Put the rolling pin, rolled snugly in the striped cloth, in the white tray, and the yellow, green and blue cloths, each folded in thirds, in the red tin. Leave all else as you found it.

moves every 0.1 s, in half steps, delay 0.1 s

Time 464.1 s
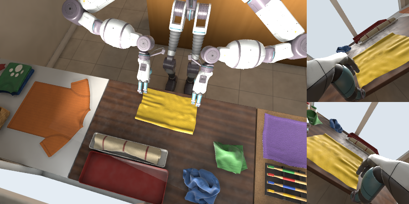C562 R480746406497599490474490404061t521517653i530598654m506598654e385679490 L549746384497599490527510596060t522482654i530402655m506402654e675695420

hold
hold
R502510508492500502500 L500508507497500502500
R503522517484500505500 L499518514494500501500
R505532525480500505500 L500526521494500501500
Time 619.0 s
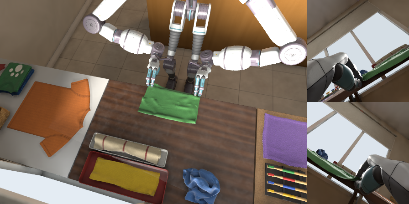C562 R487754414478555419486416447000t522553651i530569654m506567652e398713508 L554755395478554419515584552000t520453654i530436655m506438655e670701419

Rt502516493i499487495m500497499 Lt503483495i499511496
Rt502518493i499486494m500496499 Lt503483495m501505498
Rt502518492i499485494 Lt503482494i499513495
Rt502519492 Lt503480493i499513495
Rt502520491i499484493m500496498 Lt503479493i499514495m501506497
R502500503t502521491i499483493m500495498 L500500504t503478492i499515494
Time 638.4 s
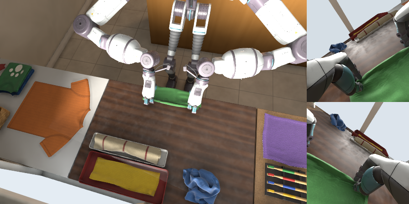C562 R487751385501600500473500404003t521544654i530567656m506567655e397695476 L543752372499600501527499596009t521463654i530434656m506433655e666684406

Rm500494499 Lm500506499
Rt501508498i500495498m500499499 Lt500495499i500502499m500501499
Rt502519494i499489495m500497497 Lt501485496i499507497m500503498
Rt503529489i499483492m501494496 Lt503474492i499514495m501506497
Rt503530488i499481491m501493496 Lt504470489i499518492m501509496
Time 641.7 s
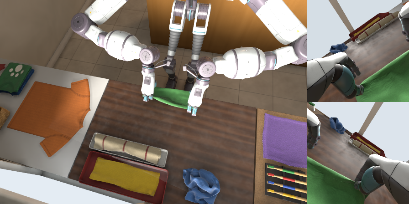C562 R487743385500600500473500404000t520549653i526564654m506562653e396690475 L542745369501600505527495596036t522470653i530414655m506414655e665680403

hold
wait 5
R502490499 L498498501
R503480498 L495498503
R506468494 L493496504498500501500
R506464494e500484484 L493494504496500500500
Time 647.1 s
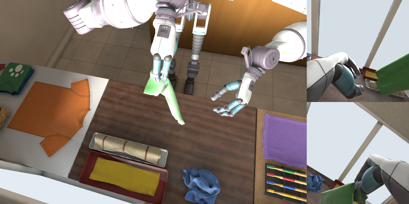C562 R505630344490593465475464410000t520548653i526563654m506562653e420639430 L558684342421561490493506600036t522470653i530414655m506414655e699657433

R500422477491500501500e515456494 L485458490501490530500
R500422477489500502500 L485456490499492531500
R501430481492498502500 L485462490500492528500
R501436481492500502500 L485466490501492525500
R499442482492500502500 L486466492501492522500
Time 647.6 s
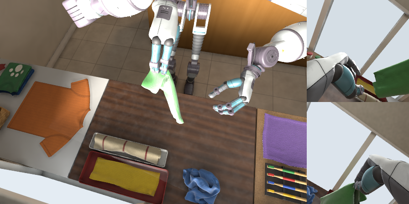C562 R505611338489591459476458413000t520548653i526563654m506562653e425628428 L554672339410540484484503599036t522470653i530414655m506414655e698660433

R500448484 L487472494500494521500
R499458487494500501500 L490476494498494517500
R499466491e504476502 L493482495498496513500
R500482496e501482502 L496490498500498507500
R499490498e501494502 Le498494497
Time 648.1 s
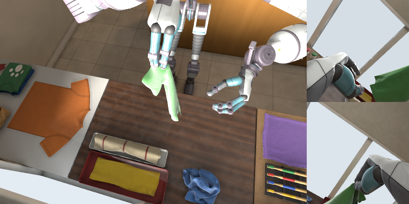C562 R505599334488588455476453415000t520548653i526563654m506562653e428620427 L551665338406526480479500598036t522470653i530414655m506414655e696665431

hold
hold
hold
L500500500
hold
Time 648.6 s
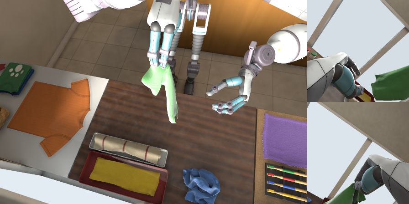C562 R505599334488588455476453415000t520548653i526563654m506562653e428621427 L551665338406526480479500598036t522470653i530414655m506414655e696663431

hold
hold
hold
hold
hold
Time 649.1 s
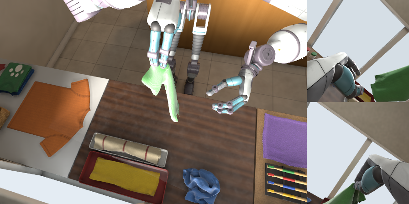C562 R505599334488588455476453415000t520548653i526563654m506562653e428621427 L551665338406526480479500598036t522470653i530414655m506414655e696663431

hold
hold
hold
hold
hold
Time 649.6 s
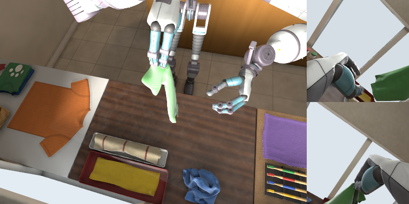C562 R505599334488588455476453415000t520548653i526563654m506562653e428621427 L551665338406526480479500598036t522470653i530414655m506414655e696663431

hold
R500500500500498500500 Lt500498500i500502500m500501500
R499500498500492500500 L497502499501500502500
R498500497500486500500 L494504497500502504500t500492499i500506499m500502500
R497500495500478500500 L491506496500504507500t500498500i500502500
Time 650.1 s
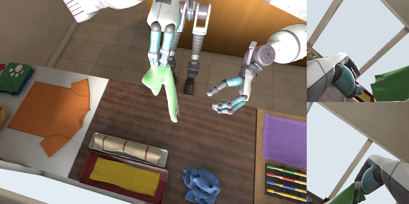C562 R505599334490588455481453414000t520548653i526563654m506562653e427622428 L551665338405525480479499598031t522468653i530417655m506415655e696664431

R496502493499474498500 L489506497500506507500t500496499i500504499m500502499
R496502493499472498500 L489508497500506507500t500501500i500499500m500502500
R496500493499470498500 L486508496501506509500
R498500492500468500500e473520518 L488508495499506510500
R497500490500464500500e475520517 L488508495499508510500
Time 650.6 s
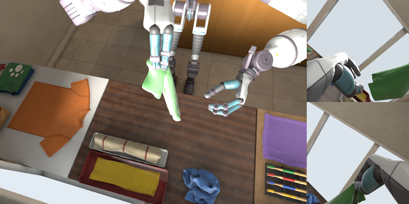C562 R505599332501588453502453412000t520548653i526563654m506562653e421628431 L548667337403518485484498599027t522466653i530418655m506418655e694668430

R497500490499462498500 L485510495499508510500
R494506490501462497500 L484514496500508512500
R496498489501460497500 L484508493498508513500
R495500487500460500500 L485510495500508512500
R497500488499460498500 L485510495500508512500
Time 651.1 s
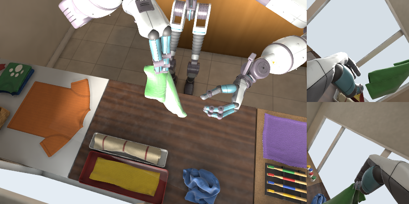C562 R504599330516589456531454417000t519548653i526563654m506562653e417634433 L544669336401509492492498600028t522466653i530418655m506418655e691675428

R497500488499460498500 L485510495500508512500
R497500488501460497500 L484510496498508513500
R496500489499460498500 L485512495500508512500
R497500488499462498500 L485512495500508512500
R497500488500464500500 L487510494499508510500
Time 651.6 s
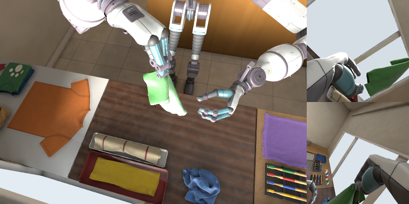C562 R504599327529588463555453431000t518548653i526562654m506562653e419638431 L540671335400499498498498600028t522466653i530418655m506418655e688682427

R498498489500466500500 L486510496499506510500
R499500491500466500500e527498480 L488506495499506510500
R498502489500468500500e527494480 L488508495501506509500
R498500489500472500500 L486506496501506509500
R498500492502476499500 L489506497500504507500
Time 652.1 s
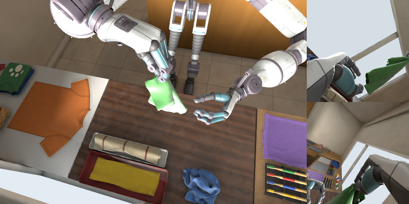C562 R504599325539588473572453450000t518548653i526562654m506563653e426639426 L537673334400491504504499600028t522466653i530418655m506418655e684689426

R499496494502478499500 L492506498500504507500
R500500496500482500500 L495504499499504505500
R501500495500486500500 L495504499500504504500
L496502498
hold
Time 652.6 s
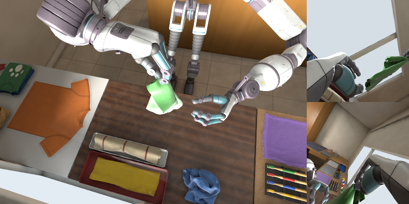C562 R504599323543588480579452462000t518548653i526561654m506563653e433637421 L535674333401486508508499600028t522466653i530418655m506418655e680694425

hold
hold
hold
hold
hold
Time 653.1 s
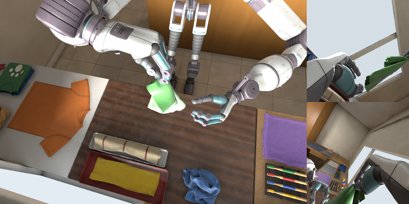C562 R504599324543588480579453462000t518548653i526561654m506563653e433637421 L535674333401486508508499600028t522466653i530418655m506418655e680694425

R500500500500498500500
hold
hold
hold
hold
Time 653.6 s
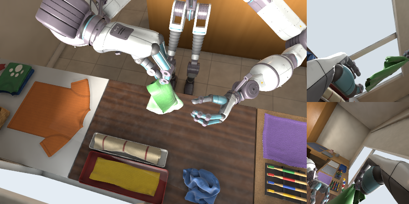C562 R504599324543588480580453462000t518548653i526561654m506563653e433637421 L535674333401486508508499600028t522466653i530418655m506418655e680694425

hold
hold
hold
hold
hold
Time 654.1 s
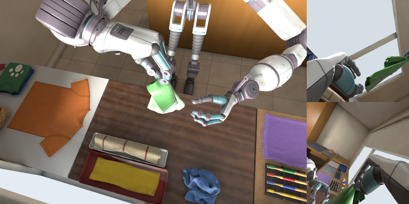C562 R504599324543588480580453462000t518548653i526561654m506563653e433637421 L535674333401486508508499600028t522466653i530418655m506418655e680694425

hold
L488506503500500504500t500499500i500502500m500502500
L475510505500500507500t499500500i500501500m500501500
L463518508501502509500t500493499i500505499m500503499
L457516506502502511500t500499500i500501500m500502500
L456518507502502511500m500501500
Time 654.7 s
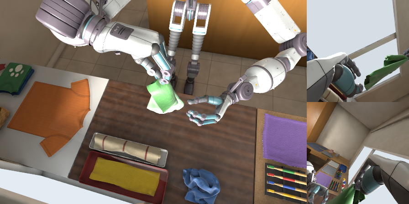C562 R504599324543588480580453462000t518548653i526561654m506563653e433637421 L529676335402481509509499600021t522462653i530421654m506421654e674703425

L456514507502500511500t501492498i500506499m500503499
L459508505501500509500t500501500i500501500m500501500
L462504506t500498500i500502500m500501500
L467498503499500503500t500491498i500505498m500504499
L468492505499500503500t500502500i500499500m500500501
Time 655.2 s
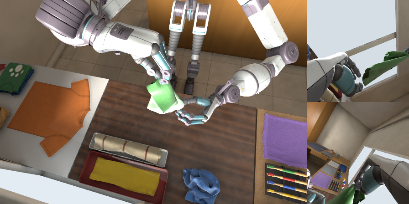C562 R504599324543588480580453462000t518548653i526561654m506563653e433637421 L519677336404475509510499600015t522459652i530425654m506423654e663714424

L467490503t500503501i500497501m500499501
L469486502501500502500
L471486503501500502500m500499500
L476486502
L480488502
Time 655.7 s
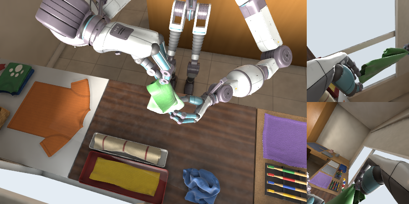C562 R504599324543588480580453462000t518548653i526561654m506563653e433637421 L512675337404473509510499600020t522462653i530422655m506422655e658717422

L485490502499500503500
L489496502
hold
hold
hold
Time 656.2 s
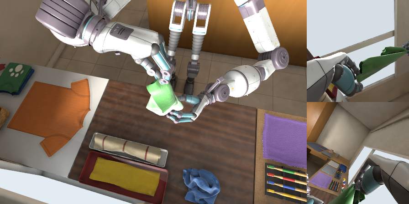C562 R504599324543588480580453462000t518548653i526561654m506563653e433637421 L509673337404472509510500600020t522462653i530422655m506422655e654718421

hold
hold
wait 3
L501500497t500499500i500501500m500501500
L500500496t500496500i500505500m500505500
L499498494t500495500
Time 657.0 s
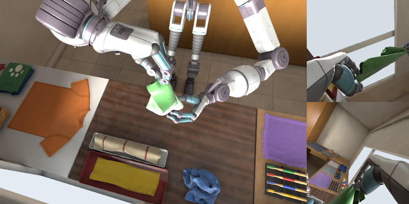C562 R504599324543588480580453462000t518548653i526561654m506563653e433637421 L510673337404472509510500600019t522462653i530422655m506422655e654718421

L496500493i500506500m500506500
L496500493t500496500i500506500m500506500
L497500495t500496500i500506500m500506500
Li500506500m500506500
Lt499496500i500506500m500506500
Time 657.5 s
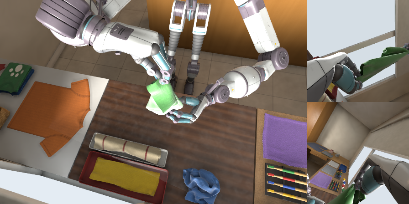C562 R504599324543588480580453462000t518548653i526561654m506563653e433637421 L509673335404472509510500600003t522455653i530432655m506432655e653718419

Lt499496500i500506499m500506499
Lt500496500i500506499m500505499
Lt500495500
Lt500494500
Lt501496499
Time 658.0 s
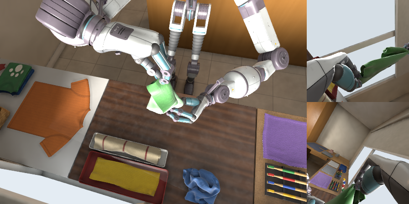C562 R504599324543588480580453462000t518548653i526561654m506563653e433637421 L509673335404472509510500600000t521453654i530436655m506439654e653718419

Lt502485495i499511496m500504499
Lt504475490i499518493m501508497
Lt505467486i498523490m501509495
hold
hold
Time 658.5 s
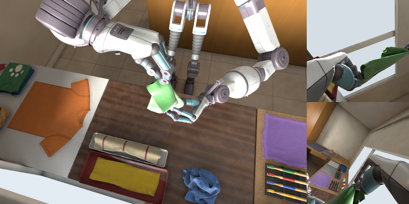C562 R504599324543588480580453462000t518548653i526561654m506563653e433637421 L509673335404472509510500600000t519450653i532439655m506441654e653718419

hold
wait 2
R499502503498504501500 L510496497497498495500
R498506504498506504500 L521494492494496490500
R495508507498508504500 L532490491492494486500
R495510507497510502500 L534490492491494484500
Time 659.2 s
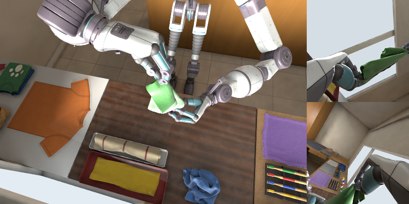C562 R504600324541588478579453461000t518548653i526561654m506563653e432638422 L511672334403476508508502600000t519450653i531439655m506441653e656715419

R495512507497512502500t507529488 L539486491487492482500
R495512507497512502500 L541484490486492480500e552436493
R495510507496514505500 L542486489488492479500
R495510507496514505500 L546480487487492477500
R493512508496516505500 L549478488483492475500
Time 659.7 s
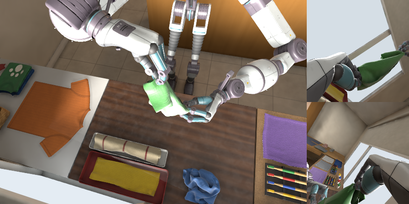C562 R502603325536589471576454453000t518548653i526562654m506563653e426641426 L521670332400493503502511599000t519449653i531439655m506442653e668702418

R491512508496518505500 L555472487481492472500
R491510508494522506500 L556464486482492469500
R492510509492524507500 L557458488481490467500
R490512510492524507500 L557458488481490467500
R493514511492522507500e468500528 L555458487482492469500
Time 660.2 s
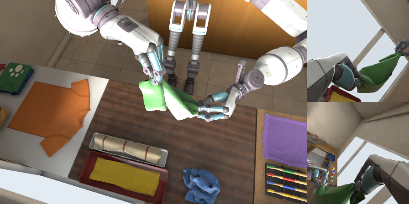C562 R500605327525588461569455443000t518548653i526562654m506563653e419643431 L535663328402518494499527596000t519449653i531438655m506442653e682678418

R494514510494522506500 L549458485483494471500
R493516508494522506500 L546458487482494473500e530414515
R494520510494522506500 L541456488482496473500e522428515
R494522510492524507500 L539454487485496474500e516434512
R495520512492524507500m500493497 L532448488486496476500t505471487e513438511
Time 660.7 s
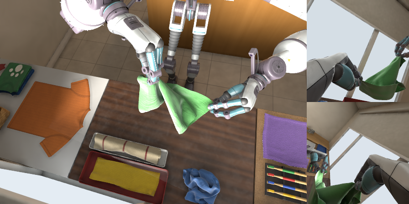C562 R498610329512587452559455433000t518548653i526562654m506562653e413643436 L547653324409539484502542591000t520449653i531438655m506442653e690655421

R495522512492524507500 L529452490487496477500
R495518512493522508500 L523450491485496478500
R498524508495522507500 L518456492487498477500
R500522507494522506500 L514452492487500477500
R500522507494524506500 L511450491488502479500
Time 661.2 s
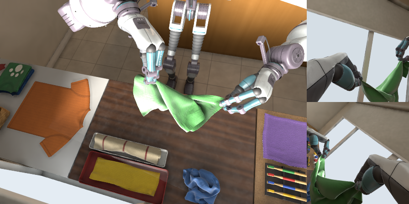C562 R496615332496584446546453424000t518548653i526562654m505562653e409644440 L554640321420555476510552585000t519448653i531438655m506442653e693640423

R499522510493524508500 L508450493488502479500
R499520510493524508500e502498496 L506448494488504479500e495456499
R499520510495522507500 L505450497488506479500e491456496
R498518508494520506500 L504454495489506481500e495464499
R501514506494516506500 L502464496491506484500e493476495
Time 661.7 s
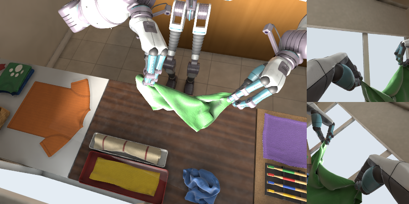C562 R495620334482581444534451420000t518548653i526562654m505562653e410644439 L556629320428564473521558579000t519448653i532438655m506442653e692631423

R502514503496514505500 L502476496493504488500e493482495
L502486496
R500502500
hold
L500500500
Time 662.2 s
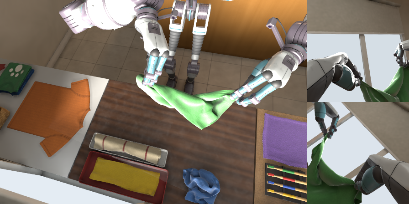C562 R495622335476578443529450419000t518548653i526562654m505562653e411644438 L556625319432568471527559576000t519448653i532438655m506442653e691627422

R500500500
hold
hold
hold
hold
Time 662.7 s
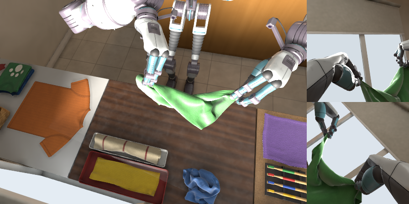C562 R495622335476578443529450419000t518548653i526562654m505562653e411644438 L556625319432568471527559576000t519448653i532438655m506442653e691627422

hold
hold
hold
hold
hold
hold
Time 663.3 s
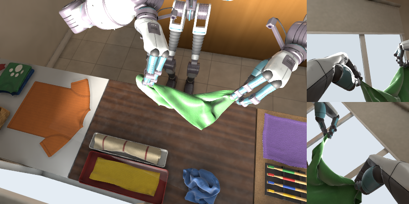C562 R495622335476578443529450419000t518548653i526562654m505562653e411644438 L556625319432568471527559576000t519448653i532438655m506442653e691627422

Rt506526490i503484493m501496498
R498500501502500499500t504509496i503498498m501507500 L500498500
R498500501501500497500t503490500i502519502m501514501 L500498500499502498500
R498498501t501482500i501521501m500520501 L500498500
R498498501501500497500t502479501i501521500m500516501 L500498500
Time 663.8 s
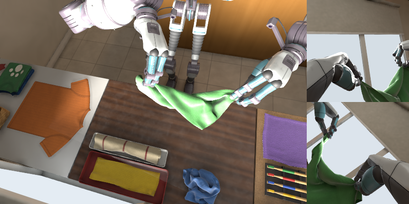C562 R495622335477579443529450418006t521545652i529572655m506571653e411644438 L556625319433568472528559576000t519447652i532438655m506441653e691627422

R497496502501500497500t500489501i501510499m500510501 L500496500499500498500
R495498503501500495500i500503500 L500494500
R495500503501500495500t500501500 L500494500499502498500
R493500504502500492500 L498494501498504497500
R489500504503500489500 L497492499498504497500
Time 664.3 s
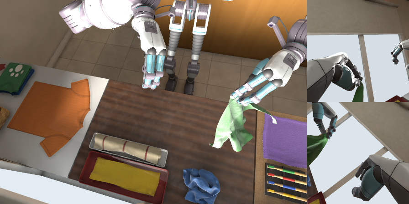C562 R494621335480581444526450418034t522531653i530586655m506585655e410645439 L556623319433569472530559575000t519447652i532438655m506441654e690627422

R483500507503500482500 L496486500497504495500
R477500509503502477500 L493482500496504493500t506473488
R477502509506502474500 L493478500497506490500
R480500509505500472500 L490478499496508489500
R486504508505500469500 L492478498494508490500
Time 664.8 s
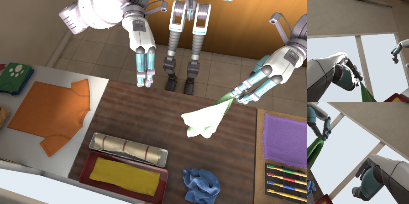C562 R490621338496585447516448416034t522531653i530586655m506585655e406651443 L555619319437573473538559571000t518447652i532438655m506440654e688624420

R491506505505500469500 L492478498494508490500
R495512503505500469500 L493476500494508490500
R497516502505500469500e491530517 L489474502494508490500
R498522504507500468500 L489474502494508490500
R496524505506500466500 L487472501493510488500
